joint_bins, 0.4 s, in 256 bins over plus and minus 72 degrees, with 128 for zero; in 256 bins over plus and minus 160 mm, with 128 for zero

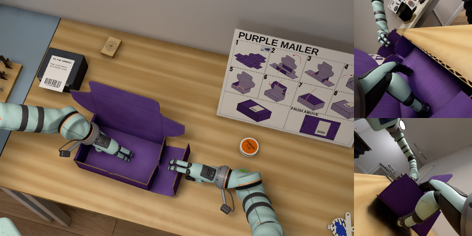R joints 71 61 -98 73 -4 76 28, 492 -174 66, 1 72 -70, 0 70 72, 62, tips 13 -1 104, 18 73 105, 4 73 105. L joints 91 43 -105 88 -62 27 119, 497 38 13, 8 -2 -100, -2 100 -2, 81, tips 12 7 103, 18 -89 104, 3 -89 105. Torso joints 230. Base. Camera 132 -304 1346, 37 14 -92, 32 -95 -1

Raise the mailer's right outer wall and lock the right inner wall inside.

123 122 131 122 129 134 123 177 128 132 128 128 128 128 128 128 128 128 128 128 128 128 128 128 217 128 128 128 128 128 128 128 127 128 128 128 128 128
